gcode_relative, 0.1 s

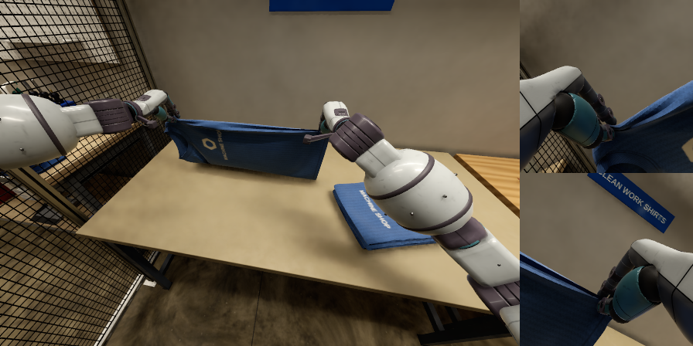R 817 -113 301, 63 0 -78, 78 0 63, 0, tips 22 45 153, 29 65 156, 7 63 155. L 822 476 303, 63 1 -77, -77 0 -63, 0, tips 20 -46 154, 32 -64 155, 5 -63 154. Base. Head 10 42. Camera 218 14 601, 73 13 -67, 17 -98 0

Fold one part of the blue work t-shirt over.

T1 G91 G1 X-10.0 Y-0.5 Z-9.0 A0.1 B0.3 C0.0 S0.6
T2 G91 G1 X-9.8 Y0.1 Z-9.3 A0.0 B0.2 C0.1 S0.0
